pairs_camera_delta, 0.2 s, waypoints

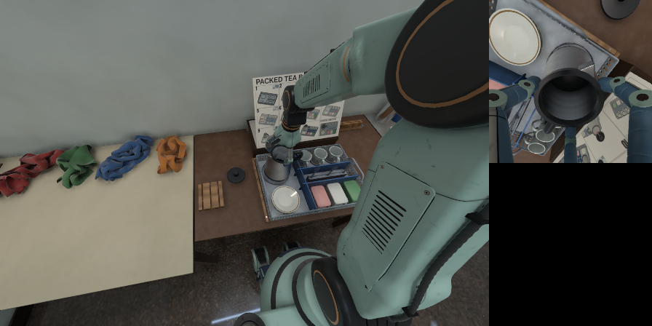R 151 -41 658, 1 53 85, -16 -83 53, 85, tips 0 -52 147, 42 24 146, -44 25 146. Base. Head -9 58. Camera 698, 0 -53 -85

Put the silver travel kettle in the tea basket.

position x=+0 y=-1 z=-1 rotation rx=+0.0 ry=+0.1 rz=+0.0 grip=-15 thumb thumb_x=+0 thumb_y=+32 thumb_z=-8 index index_x=-43 index_y=-22 index_z=-18 middle middle_x=+43 middle_y=-25 middle_z=-18 | base forward=+0 left=+0 turn_left=+0.0
